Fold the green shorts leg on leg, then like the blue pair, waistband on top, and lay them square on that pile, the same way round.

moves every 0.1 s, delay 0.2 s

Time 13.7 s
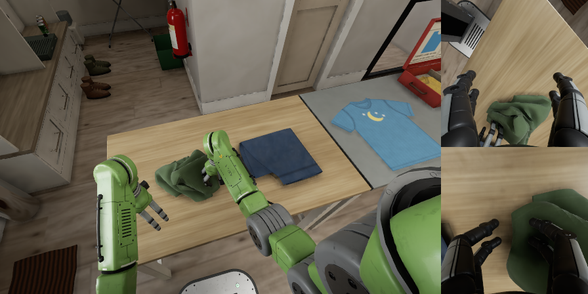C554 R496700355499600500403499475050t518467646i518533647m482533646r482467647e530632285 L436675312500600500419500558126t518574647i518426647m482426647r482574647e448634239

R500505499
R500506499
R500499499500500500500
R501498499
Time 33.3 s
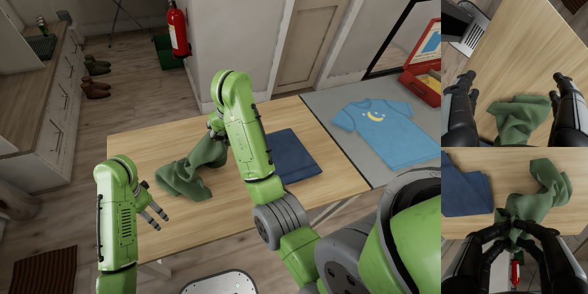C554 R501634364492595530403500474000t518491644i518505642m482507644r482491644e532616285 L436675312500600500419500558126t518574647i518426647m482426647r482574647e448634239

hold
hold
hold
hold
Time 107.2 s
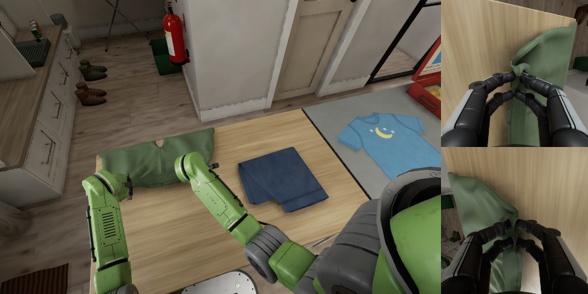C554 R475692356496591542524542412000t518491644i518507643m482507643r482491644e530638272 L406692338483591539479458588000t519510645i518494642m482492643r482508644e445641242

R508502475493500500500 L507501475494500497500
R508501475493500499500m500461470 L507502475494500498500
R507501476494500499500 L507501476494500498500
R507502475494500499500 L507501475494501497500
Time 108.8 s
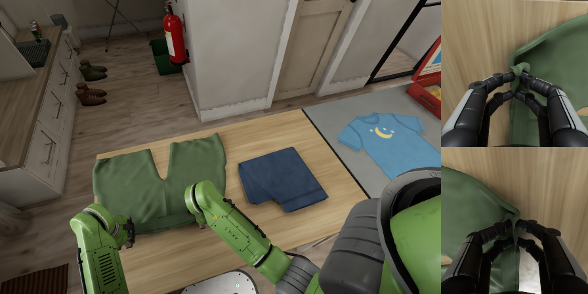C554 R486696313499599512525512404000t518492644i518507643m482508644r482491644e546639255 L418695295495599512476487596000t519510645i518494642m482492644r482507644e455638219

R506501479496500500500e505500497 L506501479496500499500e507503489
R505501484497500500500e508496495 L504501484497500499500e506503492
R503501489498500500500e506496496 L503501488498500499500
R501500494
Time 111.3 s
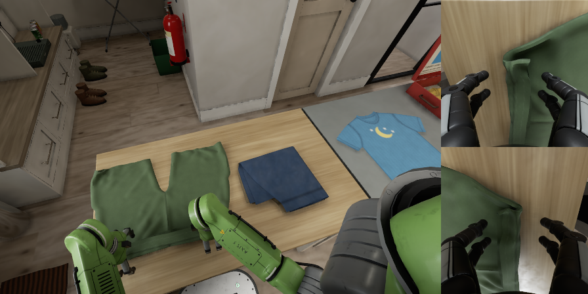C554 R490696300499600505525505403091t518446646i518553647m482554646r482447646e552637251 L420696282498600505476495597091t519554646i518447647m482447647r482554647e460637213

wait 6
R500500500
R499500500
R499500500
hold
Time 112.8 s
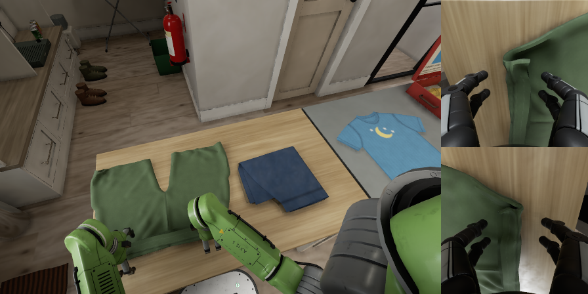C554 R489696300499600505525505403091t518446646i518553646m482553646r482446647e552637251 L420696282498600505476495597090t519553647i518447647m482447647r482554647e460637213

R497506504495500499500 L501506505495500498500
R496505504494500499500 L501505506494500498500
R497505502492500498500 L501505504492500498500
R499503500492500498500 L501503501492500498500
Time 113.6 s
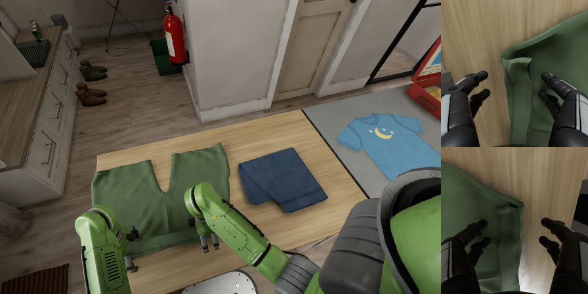C554 R488701300503599488525488404091t518446646i518554646m482553646r482446647e545637256 L422701283503599488476512596090t519553647i518447647m482447647r482553647e454639221

R504498484495500499500 L505498484496500499500
R504498485496500499500 L504498486496500499500
R503499487497500499500 L503499487496499499500
R503499489497500499500 L503499488497500499500r500499500
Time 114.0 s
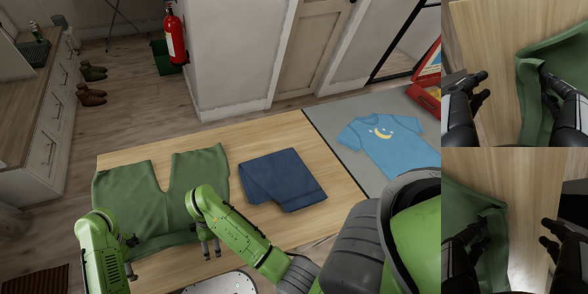C554 R490700293505598481524480405091t518446646i518554646m482553646r482446647e545637256 L423700276505598481476519595090t519553647i518447647m482447647r482554647e455637220

R503499490 L503500490
R502499493498500500500t500501500 L502500493498500500500
R501499496
L501500498
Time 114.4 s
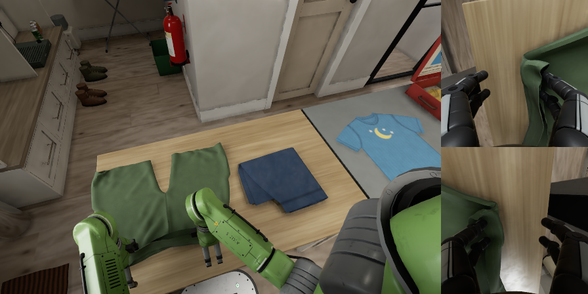C554 R491700289506597477524477406091t518446646i518554646m482553646r482446647e547636254 L424700272506597478476523594091t519553646i518447647m482447647r482554647e456636217

Lr500498500
hold
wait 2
Re500499500 Lt499499501e500507501
hold
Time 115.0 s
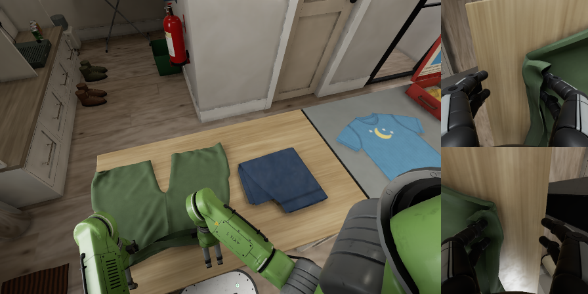C554 R491700288506597476524476406090t518447646i518554646m482553646r482446647e547636254 L425699271506597477476524594091t519554646i518447647m482447647r482553647e456636217

hold
Lt500498500
hold
hold
hold
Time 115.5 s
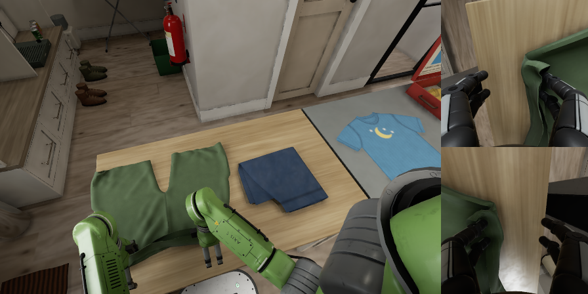C554 R491699288506597476524476406090t518447646i518554646m482553646r482446647e547635254 L425699271506597477476524594090t518553647i518447647m482447647r482553647e456637217

Lt501499500
B499500500
hold
B498500500
hold
B497500500
B497500500
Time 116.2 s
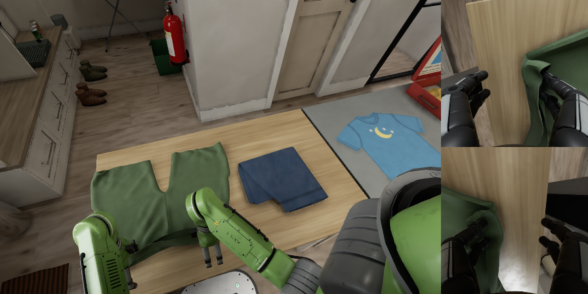C554 R491699288506597476524476406090t518447646i518554646m482553646r482446647e547635254 L425699271506597477476524594090t519553647i518447647m482447647r482553647e456637217

B497500500
Lt500501500 B497500500
B496500500
B496500500
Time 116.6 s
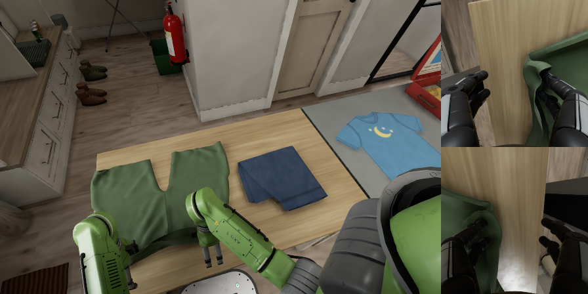C554 R491699288506597476524476406090t518447646i518554646m482553646r482446647e547635254 L425699271506597477476524594090t519552647i518447647m482447647r482553647e456637217

B496500500
B495500500
B495500500
B495500500
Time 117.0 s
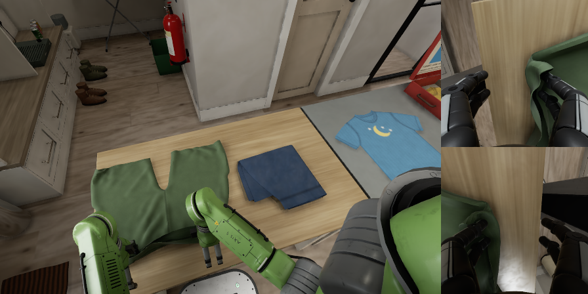C554 R491699288506597476524476406090t518447646i518554646m482553646r482446647e547635254 L425699271506597477476524594091t519553647i518447647m482447647r482553647e456637217

B495500500
B495500500
B495500500
B494500500
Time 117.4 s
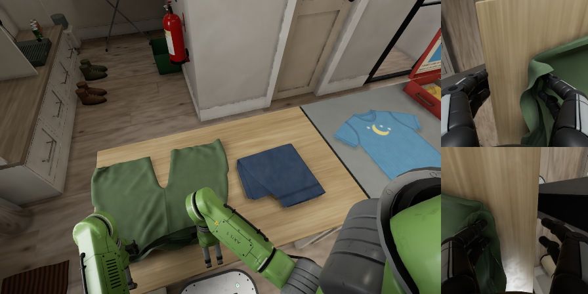C554 R491699288506597476524476406090t518447646i518554646m482553646r482446647e547635254 L425699271506597477476524594091t519553647i518447647m482447647r482553647e456637217

B494500500
B495500500
B495500500
B495500500
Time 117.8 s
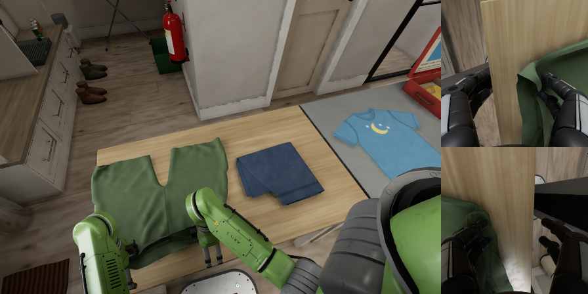C554 R491699288506597476524476406090t518447646i518554646m482553646r482446647e547635254 L425699271506597477476524594091t519553647i518447647m482447647r482553647e456637217

Rt501500501 Lr500499500 B495500500
Lr500501500 B495500500
Lr500501500 B495500500
B495500500
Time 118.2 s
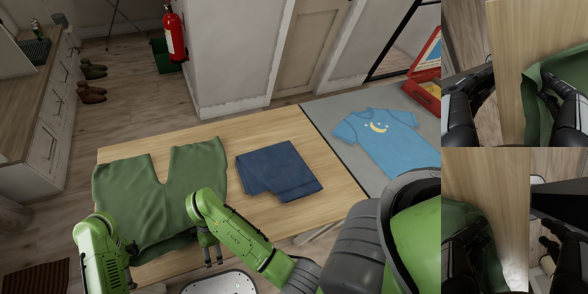C554 R491699288506597477524476406091t518447646i518554646m482553646r482446647e547635254 L425699271506597477476524594091t519553647i518447647m482447647r482552647e456637217

B495500500
B496500500
Rt500500499 B496500500
B497500500
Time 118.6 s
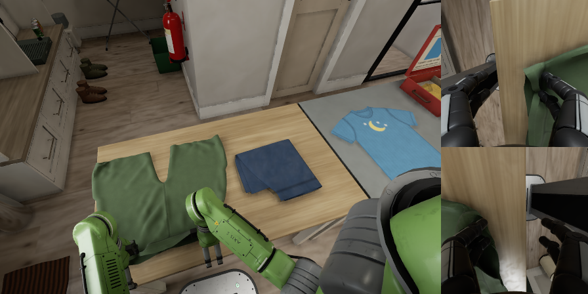C554 R491699288506597477524476406091t519447647i518554646m482553646r482446647e547635254 L425699271506597477476524594091t519553647i518447647m482447647r482553647e456637217

B497500500
B497500500
Lr500499500 B497500500
Rr500501500
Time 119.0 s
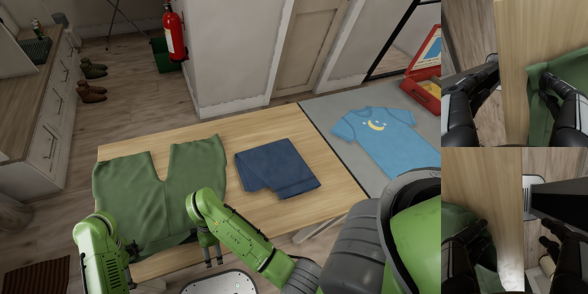C554 R491699288506597477524476406091t519447646i518554646m482553646r482446647e547635254 L425699271506597477476524594091t519553647i518447647m482447647r482554647e456637217

B498500500
hold
hold
hold
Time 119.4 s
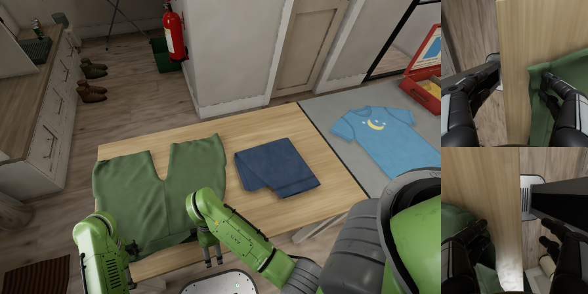C554 R491699288506597477524476406091t519447646i518554646m482553646r482447647e547635254 L425699271506597477476524594091t519553647i518447647m482447647r482553646e456637217

Rr500501500 B499500500
B496500500
B492500500
B489500500
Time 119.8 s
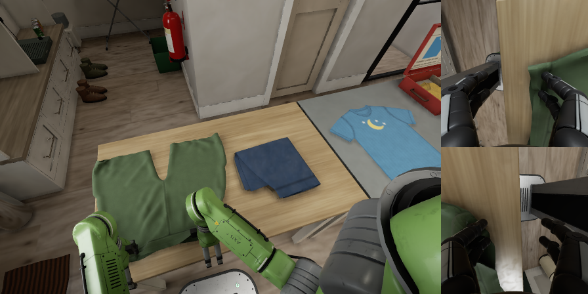C554 R491699288506597477524476406091t519447646i518554646m482553646r482447647e547635254 L425699271506597477476524594091t519553647i518447647m482447647r482553646e456637217

B488500500
B489500500
B491500500
B494500500
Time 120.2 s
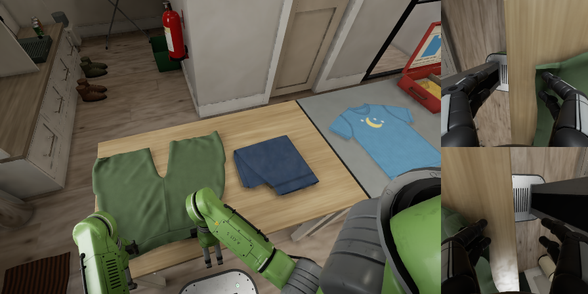C554 R491699288506597476524476406091t519447646i518554646m482553646r482447646e547635254 L425699271506597477476524594091t519553647i518447647m482447647r482553646e456637217

hold
Lt500498500
hold
hold
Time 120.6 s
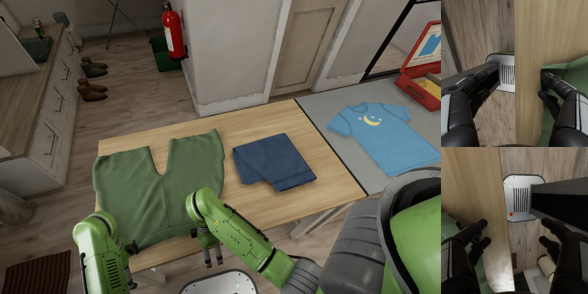C554 R491699288506597477524476406091t519447646i518554646m482553646r482447646e547635255 L425699272506597477476524594092t519554647i518447647m482447647r482553646e456637218

hold
hold
R501495500501500500500 L500494501t499499500
R501489502502501500500 L500489503501499500500
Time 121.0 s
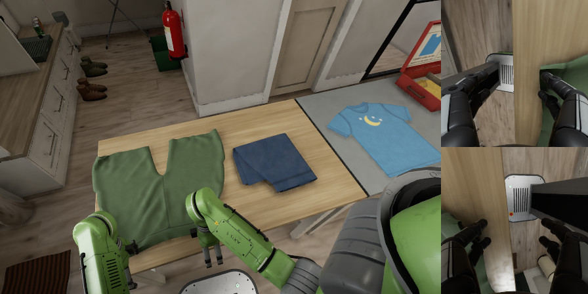C554 R491699288506597476524476406091t519447646i518554646m482553646r482447646e547635254 L425699271506597477476524594090t519553647i518447647m482447647r482553646e456637217

R501484504503501500500 L500483505501499501500e498500502
R501482506503502500500 L499479507501498501500t501500500e497502504
R501481508504503501500 L499478509502497501500t501501500e496501507
R503483509504504500500 L499480511503497501500e496500507
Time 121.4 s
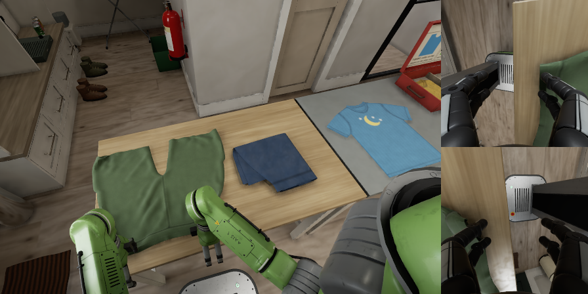C554 R492695289506598479523478405091t519447646i518554646m482553646r482447646e548634254 L424694273505597478475523594090t518552647i518447647m482447647r482553646e456636218

R504486510504509500500 L500483512503494501500
R504489511504514500500 L501485512504491502500
R505490513504516499500 L503486512504491502500
R506491514505516499500 L504486513505491502500
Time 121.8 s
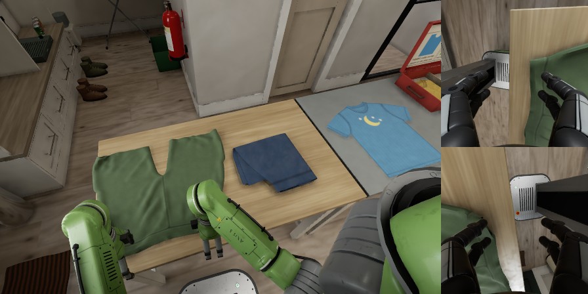C554 R492688294503599484515484402091t519447646i518554646m482553646r482447646e548632253 L424686278505598482469519593090t519553647i518447647m482447647r482553646e454637220

R508492515505516499500 L506487515505490502500
R509493516504516500500 L507489515505490502500e497499503
R508493517504516500500 L509490515505490502500e497499503
R509495518505516499500 L510492516504490502500e497500503
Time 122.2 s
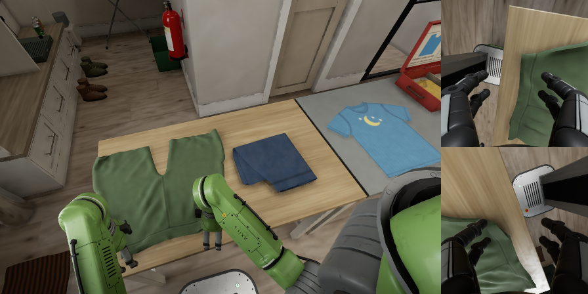C554 R495684300501600491491491401091t519447646i518554646m482553646r482447646e549632252 L425680284504599490455511589090t519553647i518447647m482447647r482553646e453637222

R509496518505515499500 L510494515504491502500e497500503
R509497516504513500500 L510496514504492501500e497499502
R508499512503510500500 L508498511504494501500
R506499509502507499500 L506499508503496501500
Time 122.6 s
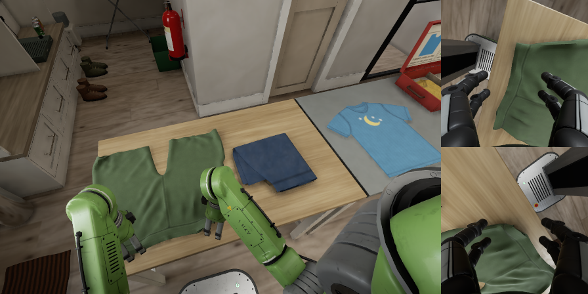C554 R499681308500600497467497406091t519447646i518554646m482553646r482447646e548633252 L429677291501600496442504582090t519553647i518447647m482447647r482553646e451636223

R503499505501504499500 L504499504
hold
hold
R500500499
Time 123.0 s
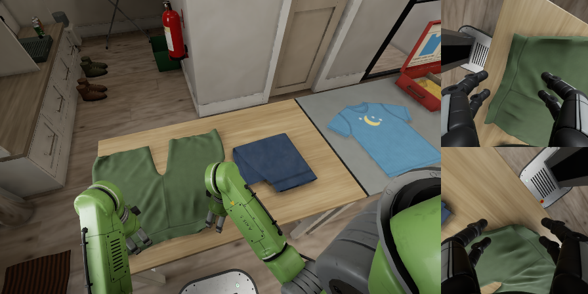C554 R501681312500600500457500410091t519447646i518554646m482553646r482447646e547633253 L432676295500600500437500578090t519553647i518447647m482447647r482553646e451637224

B500500501
B504498508
B510496522
L500500501 B516493538
B521490552
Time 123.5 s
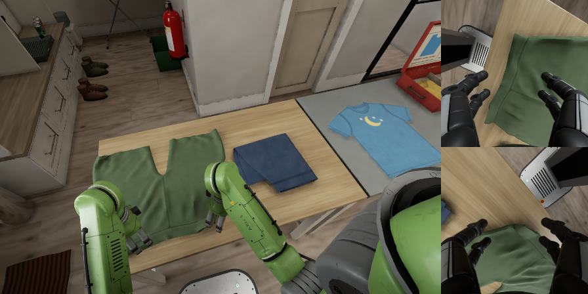C554 R501681313500600500457500410091t519447646i518554646m482553646r482447646e547633253 L432676295500600500437500578090t519553647i518447647m482447647r482553646e451637225

B526489561
B529488568
B530488570
B529488568
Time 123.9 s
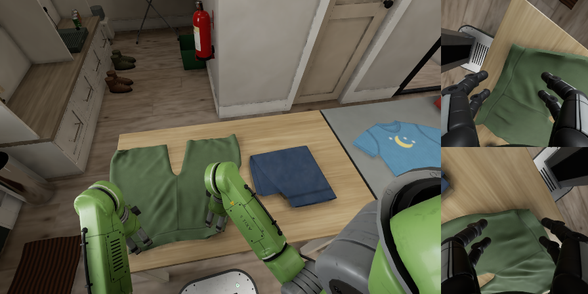C554 R501681313500600500457500410091t519447646i518554646m482553646r482447646e547634253 L432676295500600501437500578090t519553647i518447647m482447647r482553646e451637225

B526489562
B522490553
B517493540
B510496525
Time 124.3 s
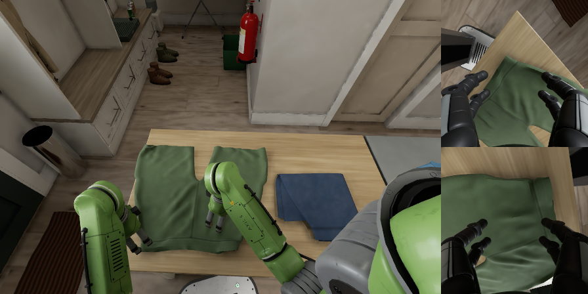C554 R501681312500600500457500410091t519447646i518554646m482553646r482447646e547633252 L432676295500600500437500578090t519553647i518447647m482447647r482553646e450637223

B504498510
hold
hold
hold
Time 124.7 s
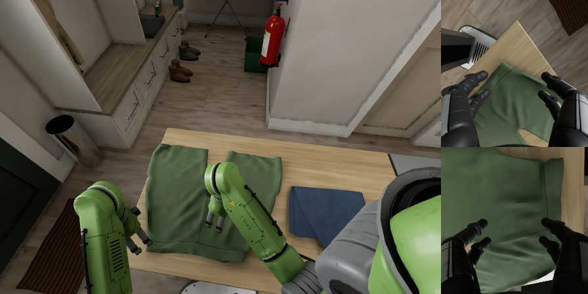C554 R501681312500600500457500410091t519447646i518554646m482553646r482447646e547633251 L432676294500600500437500578090t519553647i518447647m482447647r482553646e451637222

hold
R501500501t499501500i500498500m500498500r500501500 L501500501t500499500r500499500
R504500503500503500500t499506500i500493500m500493500r500506500 L506500502500498500500t500494500i500506500m500506500r500493500
R508499506500506500500t500512500i500487500m500487500r500512500 L512500502500497500500t500488500i500512500m500512500r500488500
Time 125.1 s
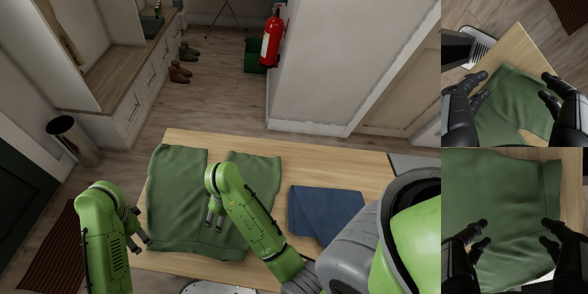C554 R501681313500600500457500410091t519447646i518554646m482553646r482447646e547633253 L432676295500600500437500578090t519553647i518447647m482447647r482553646e451637224

R513498509500508500500i500487500m500487500r500512500 L519499503500495500500i500512500m500512500r500488500e498498499
R518498512500511500500t500507500i500487500m500487500r500512500 L525499505500493500500t500493500i500512500m500512500r500488500e497497500
R521498516500513500500t500504500i500488500m500489500r500512500 L529501506500492500500t500496500i500512500m500512500r500488500
R522499518500514500500t500504500i500495500m500495500r500505500 L532502506500491500500t500496500i500505500m500505500r500495500
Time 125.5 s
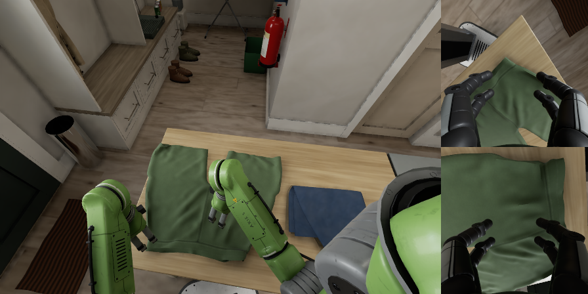C554 R504681315500600500450500413070t519457646i518543646m482542646r482457646e547634253 L437676296500600500433500575071t519543647i518456647m482457647r482543646e450637224

R523499519501515499500t500508500i500495500m500495500r500505500 L533501505500491499500t500492500i500505500m500505500r500495500
R523499519501516499500t500505500r500503500 L533501504500491499500t500495500i500504500m500503500
R523499519500515500500t500505500 L533502503500490499500t500495500
R523499519500515500500i500496500m500496500r500504500 L533502501501490499500t500497499i500505499m500505499r500495499
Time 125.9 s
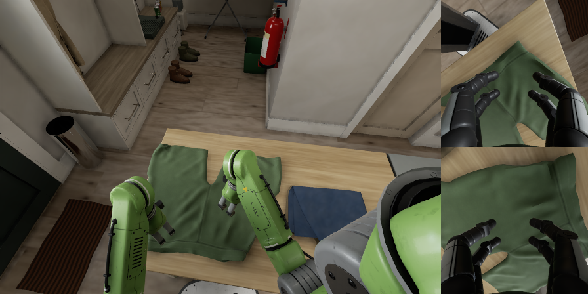C554 R514681323500600500433500426054t518463646i518533646m482533646r482466647e545634254 L450677299499600500424500565056t519537647i518466647m482466647r482534647e448639226

R523499519500515499500t500509498i500486497m500486497r500514497 L533502499500491499500t500490498i500513497m500514497r500486497
R523499520501515499500t500501500i500499500m500499500r500502500 L532502498500491499500t500498500i500503500m500503500r500497500
R524499520501515500500t500500501i500504501m500504501r500496501 L532502497500491499500t500501501i500496501m500496501r500504501
R524499519501515500500r500493501 L532502495500491499500
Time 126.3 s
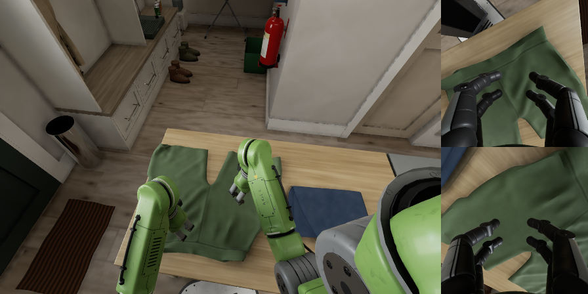C554 R524681332500600499418499443042t518469646i518527646m482527646r482473646e543634259 L465678300499600500416500554041t519530646i518473646m482473646r482527646e448641229

R523500519500515499500 L532503494500492499500
R523501520500515499500 L532504493500494499500
R524502521500515499500 L532504492500495499500
R524503521501515499500 L532504492500495499500
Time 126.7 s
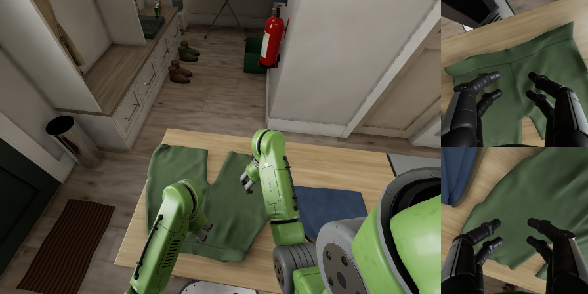C554 R534681340499600499407499464045t518469647i518530647m482530647r482470646e543634266 L479680298499600500409499542045t519531647i518470647m482469647r482530646e449642232

R523504521501515500500 L532505492500495499500
R524505520501515500500 L532506491500494499500
R524505520501515499500 L532506491500494499500
R523505521500515499500 L532506490500495499500
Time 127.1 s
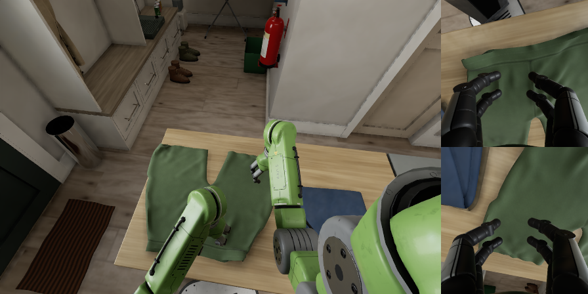C554 R545683350500600499401499486045t518469647i518531647m482531647r482469646e544635275 L493682295499600500406500534046t519531647i518469647m482469647r482531646e451644235

R522505520500514500500 L529506490500495500500
R519505518501512500500 L525506490500495500500
R514504513501509499500 L520505492500497499500
R510502508501507499500 L514503493500498499500
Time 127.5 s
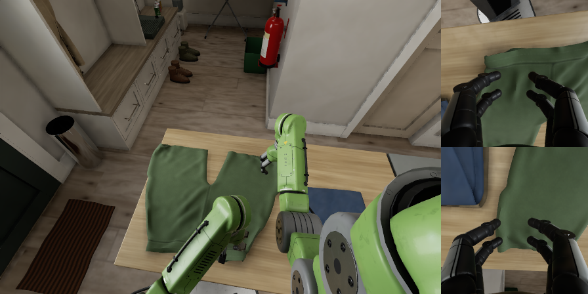C554 R555685359499600499400500508045t518469647i518531647m482531647r482469646e547634284 L507685291499600500403499526046t519531647i518469647m482469647r482531646e455645238

R505501504 L506501495
hold
L499499499500500499500
hold
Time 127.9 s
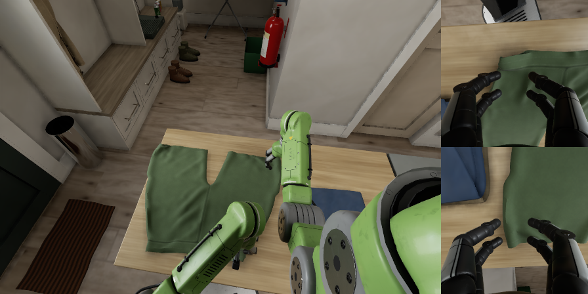C554 R560687364500600499402500519045t518469647i518531647m482531647r482469646e548633288 L513687288499600500403499522046t519531647i518469647m482469647r482531646e458645239

hold
hold
R499499498
R498498498 L499499499
hold
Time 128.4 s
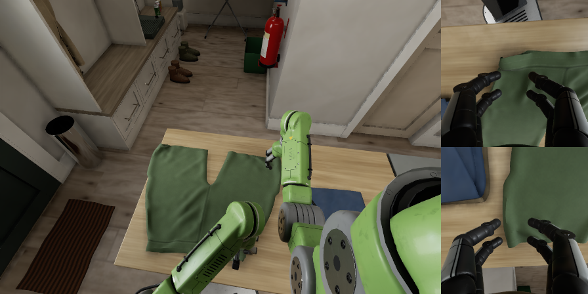C554 R560687364500600500402500519045t518469647i518531647m482531647r482469646e549634288 L513687288500600500403500522046t519531647i518469647m482469647r482531646e458645239

hold
hold
R500505499 L500505499500502500500
R501511500 L502511498500504500500
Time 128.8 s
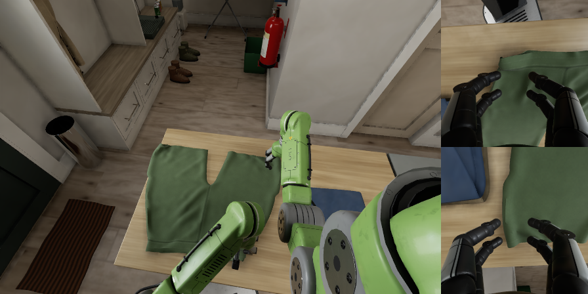C554 R559687364500600500402500519045t518469647i518531647m482531647r482469646e548634288 L513687288500600500403500522046t519531647i518469647m482469647r482531646e458645239

R502515500500501500500 L503516498500506500500
R502518501 L504519498500507499500
R502521500 L504521497501508499500
R502519501 L504520497501508499500
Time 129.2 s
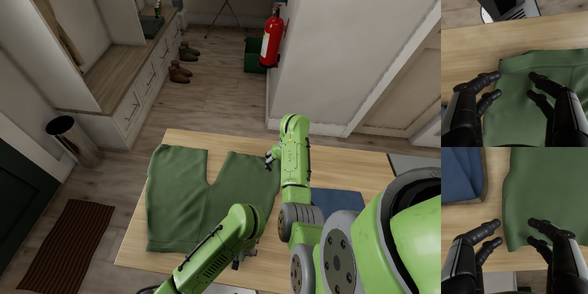C554 R560692364500600499402500519045t518469647i518531647m482531647r482469646e549634288 L514692288499600499404500529046t519531647i518469647m482469647r482531646e458646239

R502516500 L503517498500507500500
R501512500 L502513498500505500500
R500506499 L501506498
hold
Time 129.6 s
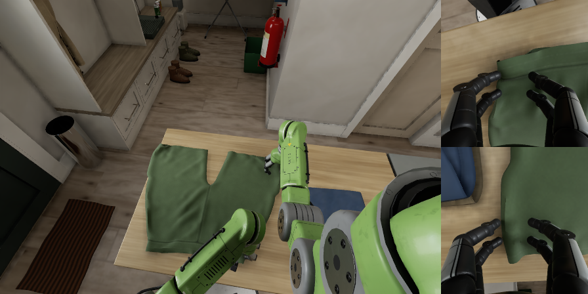C554 R561701365500600499402500520045t518469647i518531647m482531647r482469646e549636289 L516701288500600499408500539046t519531647i518469647m482469647r482531646e457646239

hold
hold
hold
hold
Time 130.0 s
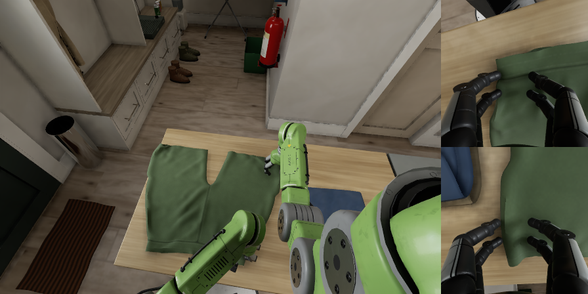C554 R561702365500600500402500519045t518469647i518531647m482531647r482469646e549636289 L516702287500600500409500540046t519531647i518469647m482469647r482531646e457646239

R500501499 L499501499
R500502499 L499503499
R499502499 L499504499
R499502499 L500503499
R499503499 L500502499
